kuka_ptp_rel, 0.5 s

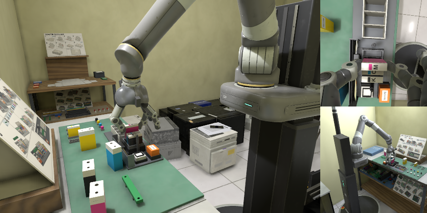R joints -45 43 -61 121 26 43 124, 512 -118 103, 1 -28 -96, -99 -14 3, 43, tips 0 -33 175, 30 95 176, 0 33 178, -30 95 176. Torso joints 778. Camera 650 628 394, -31 -91 -28, -94 33 -3

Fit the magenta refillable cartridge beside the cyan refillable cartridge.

PTP_REL {A1 1.45, A2 1.33, A3 1.57, A4 -0.75, A5 1.19, A6 -0.10, A7 -0.09}
GRIP(27.6)
